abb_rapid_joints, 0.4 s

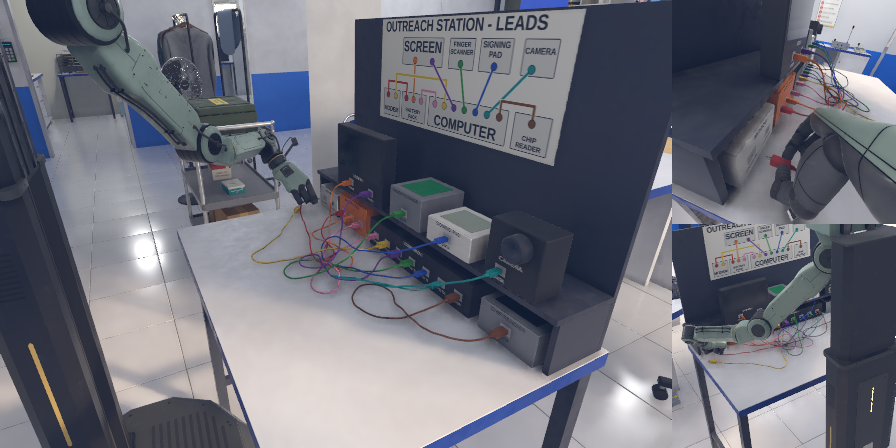R joints -48 37 47 -43 -95 143, 616 334 33, 44 2 -90, 6 -100 1, 0, tips 24 43 128, 24 70 130, 8 54 75, -14 52 67. Torso joints 691. Camera 172 -937 566, 35 84 -42, 92 -39 -1
MoveAbsJ [-47.7,37.1,46.5,-43.2,-95.3,143.2], vmax, fine, tool0;
g_MoveTo 0.3;
Set_thumb [23.5,42.8,128.2];
Set_index [24.2,69.8,130.4];
Set_middle [8.1,54.5,74.7];
Set_ring [-13.8,52.3,66.7];
Set_torso [691.4];

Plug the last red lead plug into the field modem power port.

MoveAbsJ [-47.6,38.0,44.6,-43.2,-94.5,143.7], vmax, fine, tool0;
g_MoveTo 0.0;
Set_thumb [25.5,51.8,124.2];
Set_index [26.2,60.8,125.4];
Set_ring [-13.7,51.6,66.9];
